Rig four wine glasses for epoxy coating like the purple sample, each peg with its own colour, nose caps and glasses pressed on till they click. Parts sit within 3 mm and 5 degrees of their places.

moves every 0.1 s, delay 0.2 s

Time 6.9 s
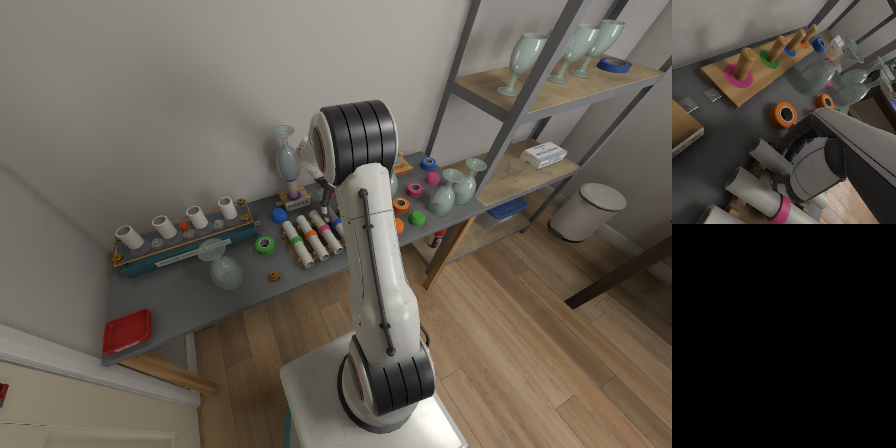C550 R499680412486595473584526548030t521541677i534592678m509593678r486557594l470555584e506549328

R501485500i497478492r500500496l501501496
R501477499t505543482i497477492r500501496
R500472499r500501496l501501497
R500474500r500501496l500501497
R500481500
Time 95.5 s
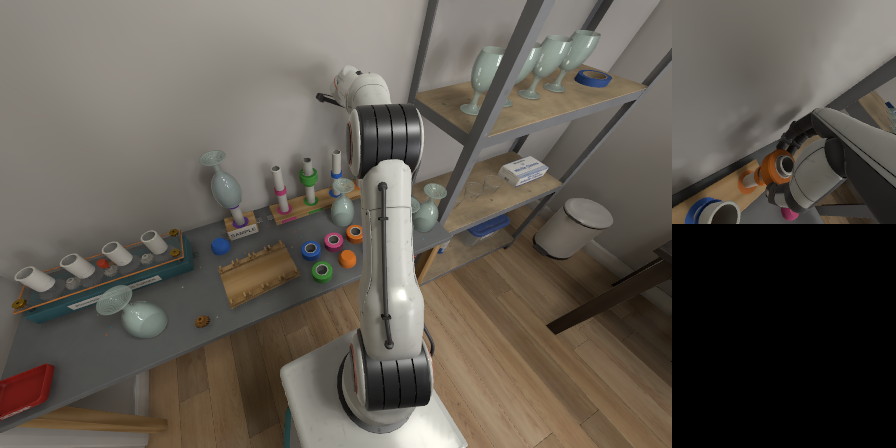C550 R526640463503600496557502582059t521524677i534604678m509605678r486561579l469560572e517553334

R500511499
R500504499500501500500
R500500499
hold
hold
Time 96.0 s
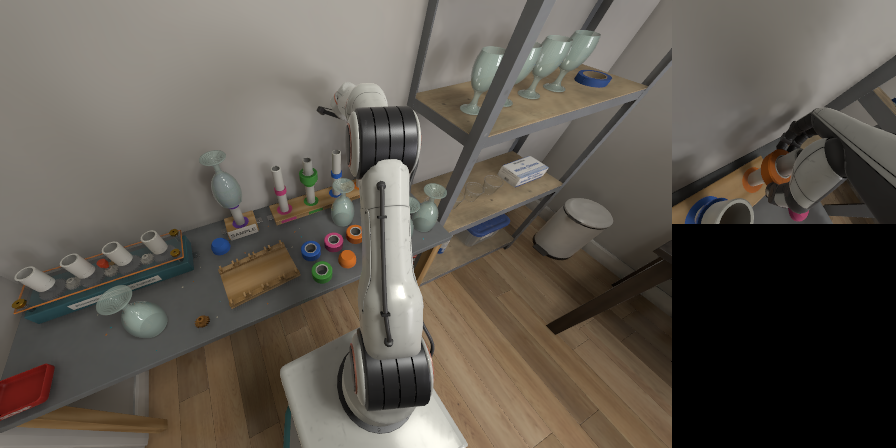C550 R526648463503600496558501582059t522524677i534604678m509605678r486561579l469560572e517554336

R500499499t501513498i499495499m499493498
R500498499t500504500i500498500m500497500
Rt500499500i500501500m500501500
R500497499t500499500
R500492499t500499500i500502500m500502500
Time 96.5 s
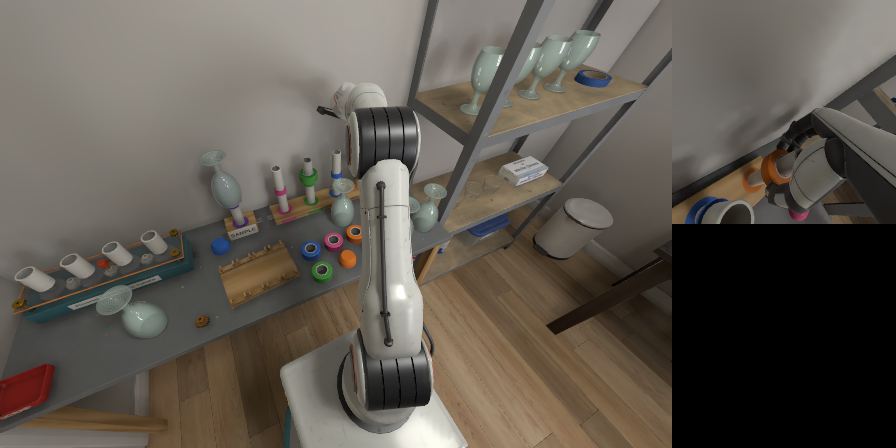C550 R526648463503600496558501582060t522523677i534604678m509605678r486561579l469560572e517554336

R500486499t500498500i500503500m500502500
R500476499t500495500i500507500m500507500r500499502l500499502
R500468499500499500500t500495500i500508500m500507500
R500460498500498500500t500498500m500506500r500497508l501497507
R501458496499497500500r500498505l501498504
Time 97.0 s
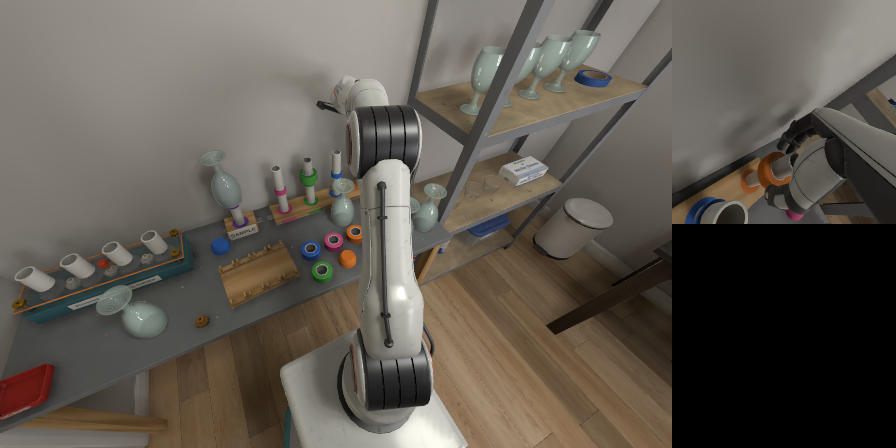C550 R526642462503600496558501582067t521520677i534608678m509609678r486561580l469559572e517553335

R503464489499494500500i499501500r500496506l501498508
R506473479499490501500r500499507
R509485467498487501500l501499506
R511496459498484501500r500501505
R511507457498483502500
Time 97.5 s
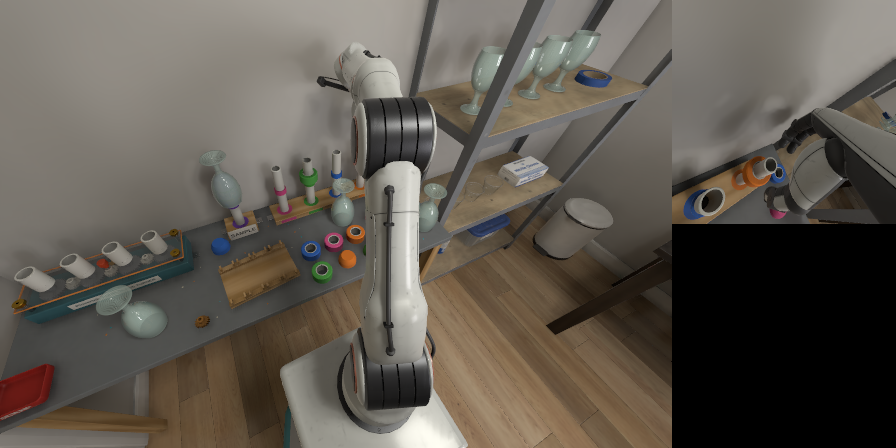C550 R528623458503600495549502587075t521518677i534614678m509615678r486556589l469556581e519546327

R510514460498483502500
R509520465497483502500
R509523469497484501500
R508526474498485501500
R506527478498485502500
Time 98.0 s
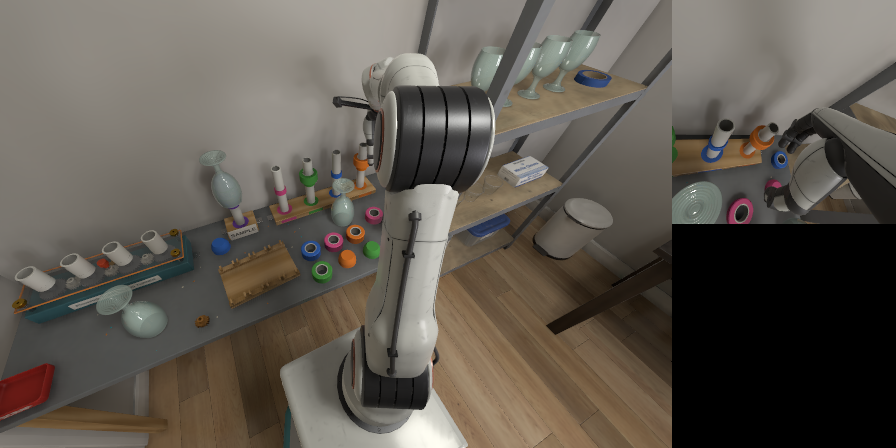C550 R533628437504600493519507598076t521518677i533614678m509615678r486557594l470555585e524536308

R505528481497486502500
R505528483498486501500
R504530486498487501500
R503531488498487501500
R503534490498487501500
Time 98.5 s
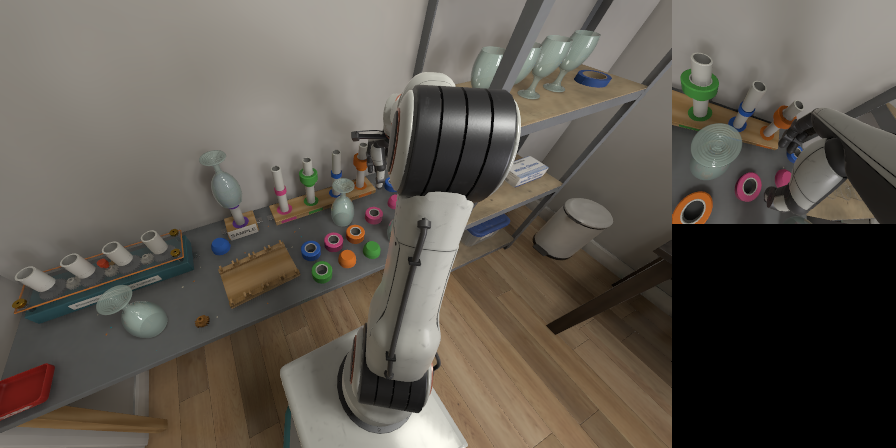C550 R536643425505599490490510599076t521518677i533614678m509615678r486557594l470555585e527535305

R502535491499487501500
R502535494499488501500
R501532496499490501500
R500524497499492501500
R500516498500495501500
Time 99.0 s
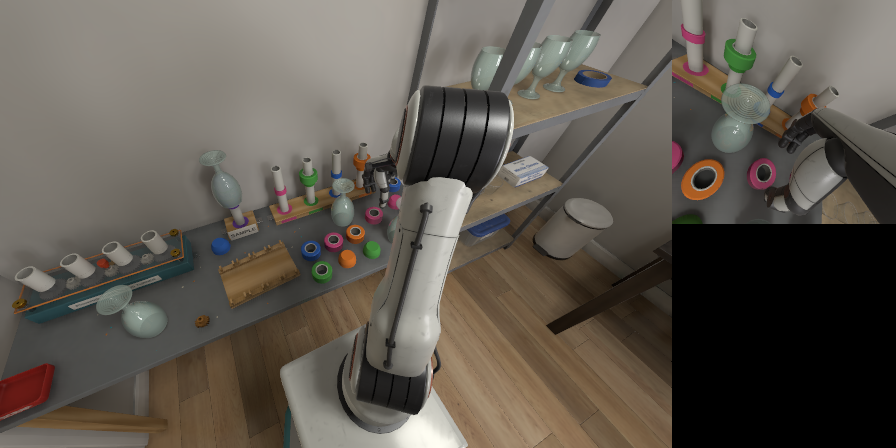C550 R537662420506599488466513593076t521518677i533614678m509615678r486557594l470555585e531539314

R500507499500498500500
hold
hold
R500499499
R500500499
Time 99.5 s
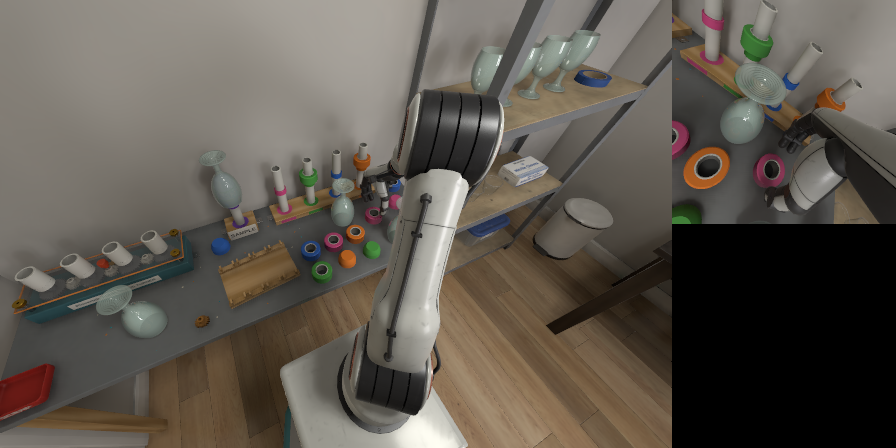C550 R537670420506599487458514590076t521518677i533614678m509615678r486557594l470555585e532542319

R500506498
R499513497
R499519497
R499521497t500503500i500497500m500497500
R500518498t500505500i500495500m500495500
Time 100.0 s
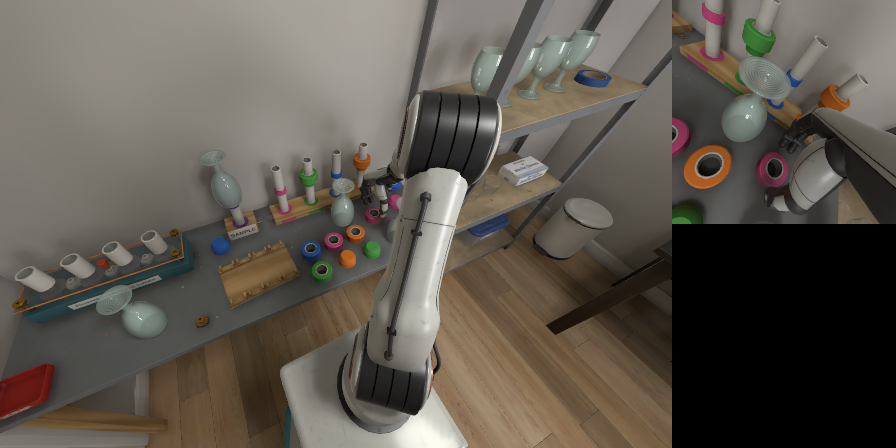C550 R537674419506599487458514590076t521518677i533614678m509615678r486557594l470555585e533543320

R500513499t500505500m500495500
R501506499t500504500i500495500m500495500
Rt500504500i500495500m500495500
R500499499t500504500i500495500m500495500
Rt500499500i500495500m500500499
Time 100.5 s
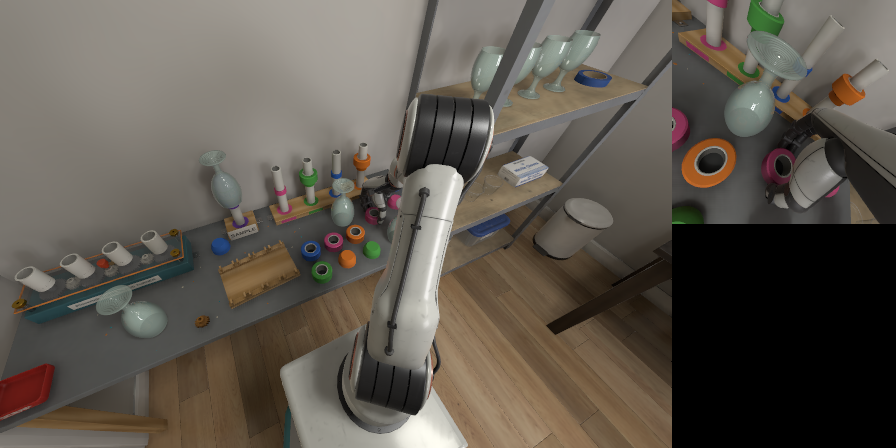C550 R537682419506599487458514590064t522523677i533608678m509609678r486557594l470555585e534545324

Rt500502500i500499500m500499500
R500498499t500509499i500497500m500496499r499500497l500501498
R500493499t501517498i500495499m500493499r500500496l501500496
R499487499t501518497i499493499m500492498r500500496l501501496
R499480500t501518497i499491498m500490498r500500496l501501496
R500475500r500500496l501501496
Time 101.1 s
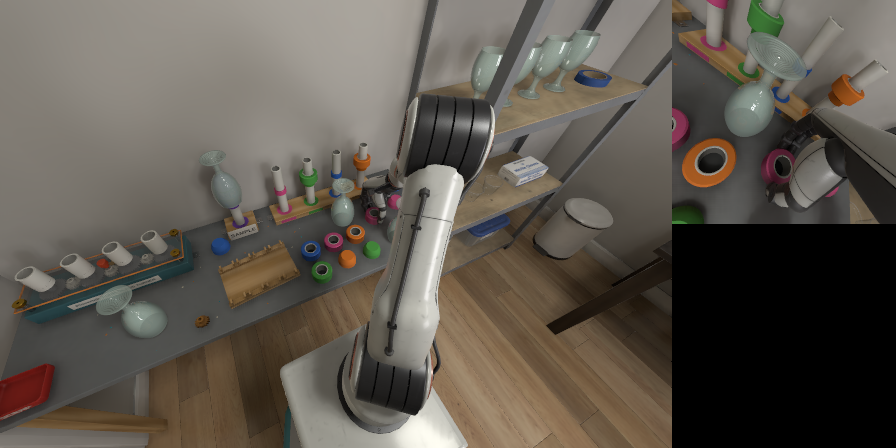C550 R537681419506599487458514590060t521525677i534605678m509607678r486557591l470556583e534545323

R500477499r500500496
R500484499r500501496l500501497
R500492499500500501500r500501496l500501497
hold
R500499499r499501496l500501497
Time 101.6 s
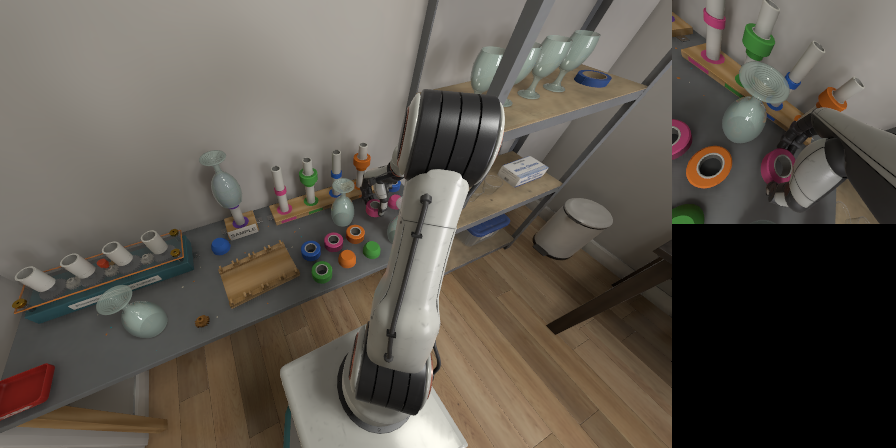C550 R537671419506599488458514590059t522526677i534605678m509606678r486557585l470557577e532542318

hold
hold
Rr500502499l500501499
R500496499500501500500
R500489499500502500500
